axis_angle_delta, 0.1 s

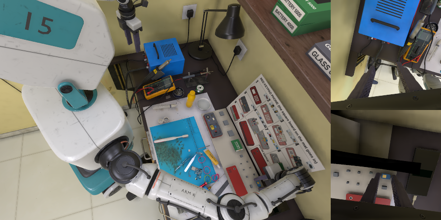R 460 -625 27, -3 1 -100, -43 -90 0, 32. L 423 259 250, 0 0 -100, 0 -100 0, 60. Base. Camera 82 -364 898, 31 33 -89, 75 -66 2

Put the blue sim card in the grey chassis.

right position: 0.0 0.0 -0.3; rotation: 0.12 0.00 -0.99 0.5
base: 0.0 0.0 0.0
